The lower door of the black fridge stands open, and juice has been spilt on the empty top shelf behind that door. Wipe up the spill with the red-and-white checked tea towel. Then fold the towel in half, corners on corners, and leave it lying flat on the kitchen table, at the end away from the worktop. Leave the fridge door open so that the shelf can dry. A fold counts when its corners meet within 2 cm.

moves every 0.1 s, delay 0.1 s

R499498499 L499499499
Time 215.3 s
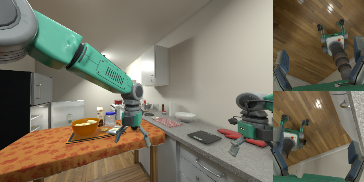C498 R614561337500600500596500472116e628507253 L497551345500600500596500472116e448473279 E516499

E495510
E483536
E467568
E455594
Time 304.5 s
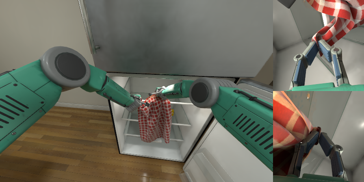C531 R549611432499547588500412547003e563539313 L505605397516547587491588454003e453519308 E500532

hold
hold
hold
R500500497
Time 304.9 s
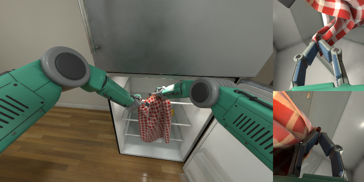C531 R549611432499547588500412547003e564539313 L505605397516547587491588454003e453519308 E500532

hold
R500501498
hold
R493501497
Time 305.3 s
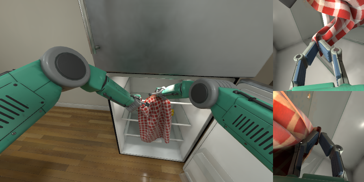C531 R549612433499547588500412547003e563540313 L505605397516547587491588454003e453519308 E500532

R484502498
R472502499
R461502499
R457502498
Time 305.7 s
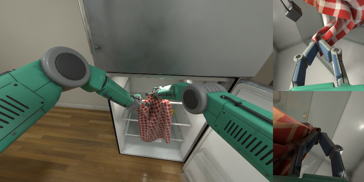C531 R541612434500547588500412547003e557544313 L505605397516547587491588454003e452519308 E500532

R460503496
R483503493
R510503489
R532504486499501501500
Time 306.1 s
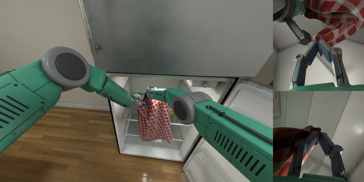C531 R530612434499546589500411546003e549552310 L505605397516547587491588454003e453519308 E500532

R543504483499501499500
R537503484499499499500
R523503486
R500504490
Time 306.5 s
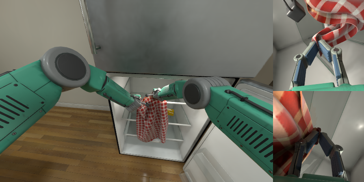C531 R543612429499546589500411546003e557538313 L505605397516547587491588454003e453519308 E500532

R476504494
R459504495
R455504495
R467504493
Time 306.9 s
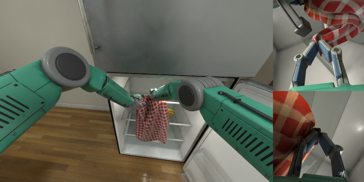C531 R533612428499546589500411546003e551538311 L505605397516547587491588454003e453519308 E500532

R485504490
R510504489
R531504487
R542503486
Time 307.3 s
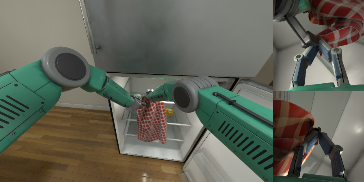C531 R531612425499546589499411546003e547537310 L505605397516547587492588454003e453519308 E500532

R542503486
R525504488
R503504491
R481504494
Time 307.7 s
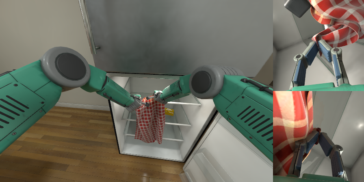C531 R543612421499546589500411546003e560529312 L505605397516547587491588454003e453519308 E500532

R464504495
R458504495
R461504494
R482504492
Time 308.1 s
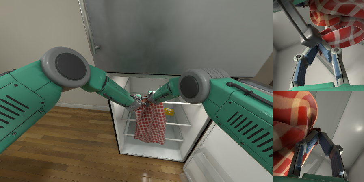C531 R530612420500546589500411546003e550530310 L505605397516547587491588454003e453519308 E500532

R507504489
R528504488
R540504487
R538504487
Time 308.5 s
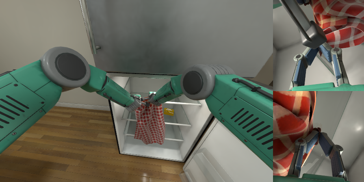C531 R534612416499546589500411546003e552527310 L505605397516547587492588454003e453519308 E500532

R528504488
R505504491
R480504494
R462504496
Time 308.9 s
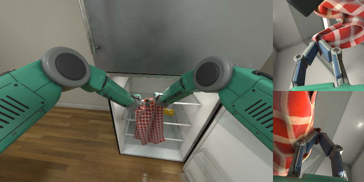C531 R541612413499546589500411546003e560523311 L505605397516547587491588454003e452519308 E500532

R456503496
R467504494
R484504493
R508504491
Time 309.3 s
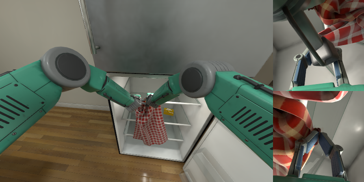C531 R527612412500546589499411546003e549525309 L505605397516547587491588454003e453519308 E500532

R529504490
R541504489
R542504490
R523504492
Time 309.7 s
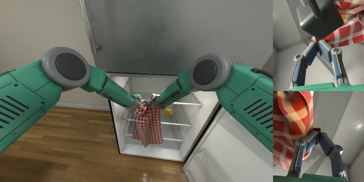C531 R539612409499546589500411546003e557521310 L505605397516547587492588454003e453519308 E500532

R499504495
R477504497
R461504497
R459503498
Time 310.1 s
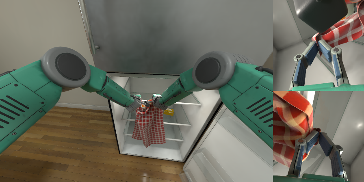C531 R536612408499546589500411546003e558520310 L505605397516547587491588454003e452519309 E500532

R467503497
R492503495
R518503493
R536503491
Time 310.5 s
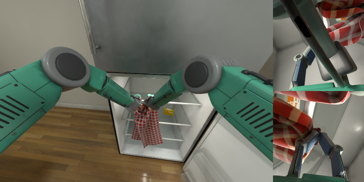C531 R529612407499546589499411546003e550521309 L505605397516547587492588454003e453519308 E500532

R543503490
R538503492
R528503493
R517503495
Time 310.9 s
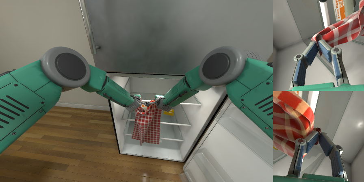C531 R544612404499546589500411546003e563517310 L505605397516547587491588454003e453519308 E500532

hold
hold
hold
hold
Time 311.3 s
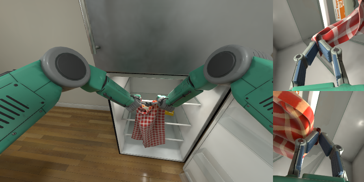C531 R546612404499546589500411546003e566517310 L505605397516547587491588454003e453519308 E500532

hold
hold
R500494498
R501488499
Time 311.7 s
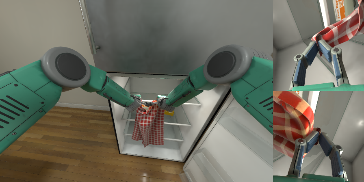C531 R546612404499546589500411546003e566517310 L505605397516547587491588454003e453519308 E500532

R501482508
R501481519
R502487534
R503498544
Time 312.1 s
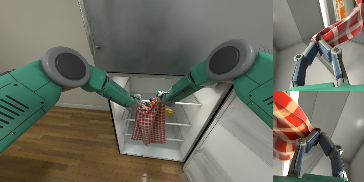C531 R547605410499547588499412547003e566514309 L505605397516547587491588454003e453519308 E500532

R504508545
R504513540
R503512529
R501508518
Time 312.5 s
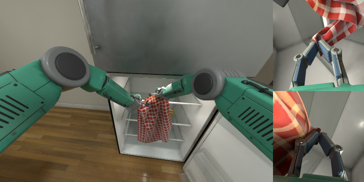C531 R549610429499547588499412547003e562530312 L505605397516547587491588454003e453519308 E500532

R500503507
hold
hold
R501499498
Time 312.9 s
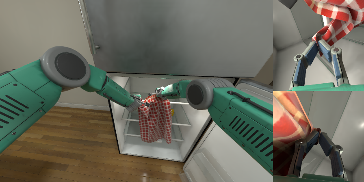C531 R549611432499547588499412547003e560540313 L505605397516547587491588454003e453519308 E500532

hold
hold
hold
R500500498
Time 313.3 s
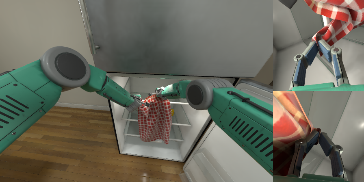C531 R549612432499547588499412547003e560540313 L505605397516547587491588454003e453519308 E500532

R500501498
R501502497
R499502497
R491503498
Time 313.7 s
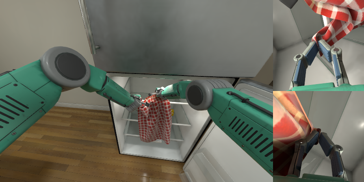C531 R549612433499546589499411546003e560540313 L505605397516547587491588454003e453519308 E500532

R480503499
R469504499499500498500
R466503498500499498500
R474503495500499501500
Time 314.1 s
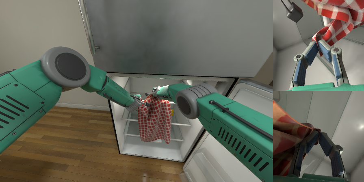C531 R540612434500547589498412547003e551546312 L505605397516547587491588454003e452519309 E500532

R491503495
R499503495499500501500
hold
hold
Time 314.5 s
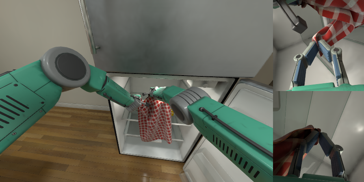C531 R536612434499546589500411546003e546549310 L505605397516547587491588454003e453519308 E500532

hold
hold
hold
hold
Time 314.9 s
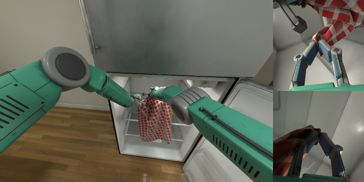C531 R536612434499546589500411546003e546549310 L505605397516547587491588454003e453519308 E500532

hold
hold
hold
hold
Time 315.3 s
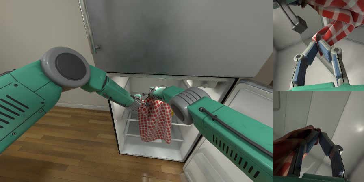C531 R536612434499546589500411546003e546549310 L505605397516547587491588454003e453519308 E500532

hold
hold
hold
hold
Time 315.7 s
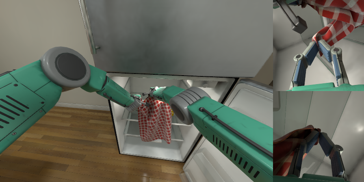C531 R536612434499546589500411546003e546549310 L505605397516547587491588454003e453519308 E500532

hold
R504504493499501501500
R512504490
R520503485499500499500
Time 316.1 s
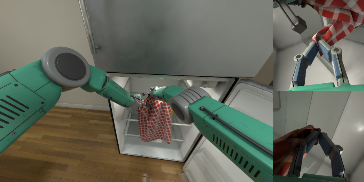C531 R537612434500546589501411546003e546549310 L505605397516547587491588454003e453519308 E500532

R525503481
R517503481499499500500
R495503487
R474503492
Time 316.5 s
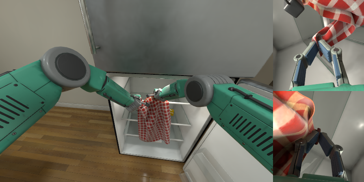C531 R544612428500546589500411546003e557536313 L505605397516547587491588454003e453519308 E500532

R460504494
R459504494
R468504493
R486503491
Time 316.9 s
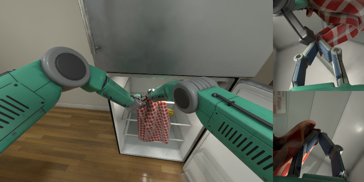C531 R529612427500546589500411546003e546538310 L505605397516547587491588454003e453519308 E500532

R512504488
R532504486
R543503486
R538503487
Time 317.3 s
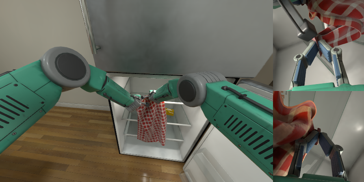C531 R536612423500546589500411546003e550533311 L505605397516547587492588454003e453519308 E500532

R520503489
R498503492
R477503494
R461503495
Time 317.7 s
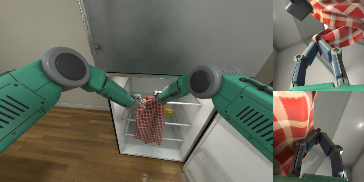C531 R541612420500546589500411546003e557528312 L505605397516547587491588454003e452519308 E500532

R457503496
R466503495
R488503492
R512503489
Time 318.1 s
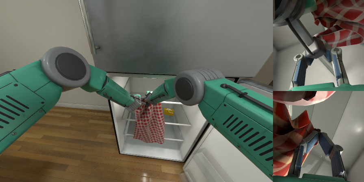C531 R527612419500546589500411546003e546530309 L505605397516547587491588454003e453519308 E500532

R531503488
R539503487
R538503487
R524503489
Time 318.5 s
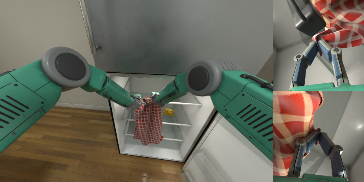C531 R539612414499546589500411546003e555525311 L505605397516547587492588454003e453519308 E500532

R499503492
R476503495
R461503495
R460503495
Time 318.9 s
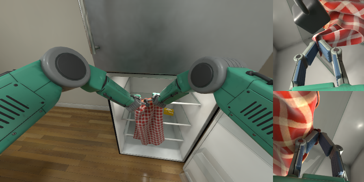C531 R536612412500546589500411546003e556522310 L505605397516547587491588454003e452519308 E500532

R471503495
R489503493
R514503491
R533503490
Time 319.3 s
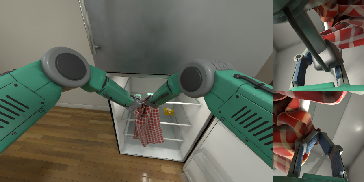C531 R528612410500546589500411546003e548524309 L505605397516547587491588454003e453519308 E500532

R543503490
R535503490
R514503493
R491503496
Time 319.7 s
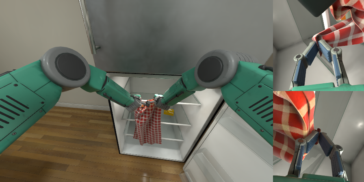C531 R542612407499546589500411546003e560519310 L505605397516547587491588454003e453519308 E500532

R471503498
R461503498
R462503498
R477503496
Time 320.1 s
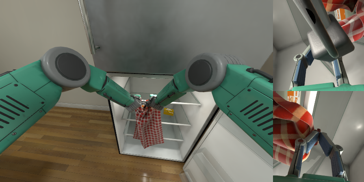C531 R530612407500546589500411546003e552520309 L505605397516547587491588454003e453519308 E500532

R503503494
R525503492
R539503490
R541503491
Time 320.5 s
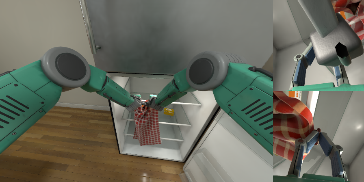C531 R534612405499546589500411546003e553519309 L505605397516547587492588454003e453519308 E500532

R534503493
R523503494
R512503496
hold
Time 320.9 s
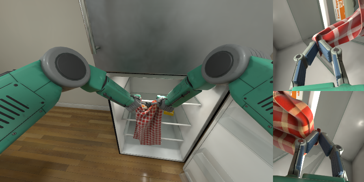C531 R546612403499546589500411546003e564516310 L505605397516547587491588454003e453519308 E500532

hold
hold
hold
hold
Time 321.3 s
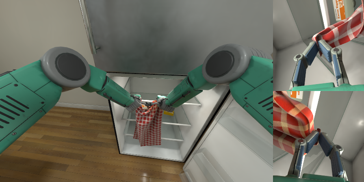C531 R546612403499546589500411546003e565516310 L505605397516547587491588454003e453519308 E500532

hold
R503500494 L499496495
R505495488 L498493490
R507488480 L495489482
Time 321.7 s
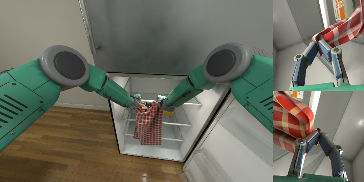C531 R547611401499546589500411546003e565515310 L505605395516547587492588454003e453518308 E500532

R508479474 L493486475
R506475468 L490483469
R503474464499500500500e503469486 L487483465499499500500
R497477461e496470485 L483485463498498500500
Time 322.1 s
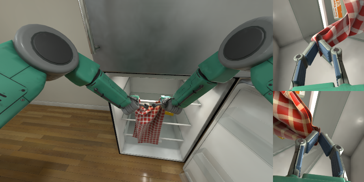C531 R549603389499547588500412547003e568505306 L501599384516547587491588454003e449509306 E500532

R490481459498500499500 L479487462498497500500
R483485458497500499500 L476489463497496500500
R480488458496500500500 L474491463497495500500
R478489458496500500500 L473491462497494501500
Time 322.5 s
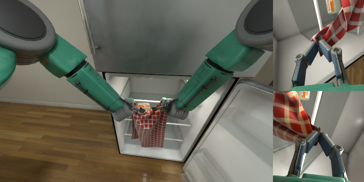C531 R545596371499550587499413550003e566492299 L492594368512550586494587450003e443497302 E500532

R477489457496500500500e477481481 L473491462496494501500
R477488457497500500500e478482481 L474491462496494500500
R478489458497501499500e493487487 L474492463497495500500
R480490463497500499500e498489490 L476493467497495500500
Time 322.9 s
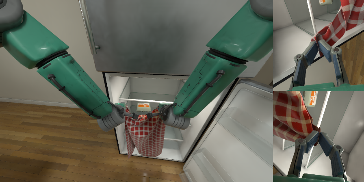C531 R535592353499555584499416555003e558483291 L481590352505554584497584446003e438488296 E500532

R484492469497500500500 L481493473497495500500
R488494477498500500500 L486495480498497501500
R492496484498500500500 L491497486499498501500
R496497493 L496498494
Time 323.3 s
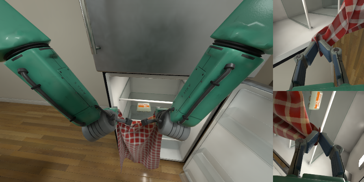C531 R529589341500557582499418557003e555478286 L473588341501557582499582443003e434482293 E500532

hold
R501499499
hold
hold
